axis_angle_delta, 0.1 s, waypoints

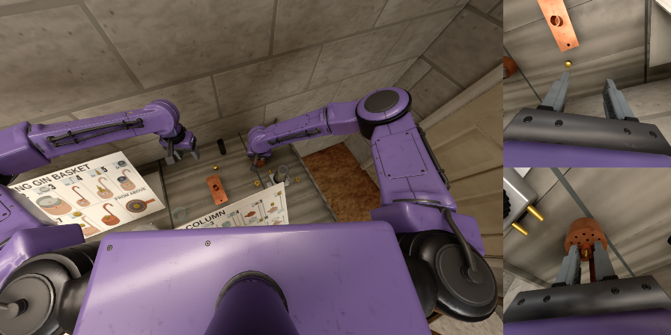R 478 -49 59, 19 -2 -98, 10 99 0, 25. L 420 220 203, 0 0 -100, 12 99 0, 54. Base. Head -2 66. Camera 110 -2 755, 41 -2 -91, -4 -100 0

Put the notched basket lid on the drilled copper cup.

right position: 0.0 0.0 0.2; rotation: 0.02 0.00 -1.00 0.2
left position: 0.0 0.0 0.0; gripper: 5.3
base: 0.0 0.0 0.1
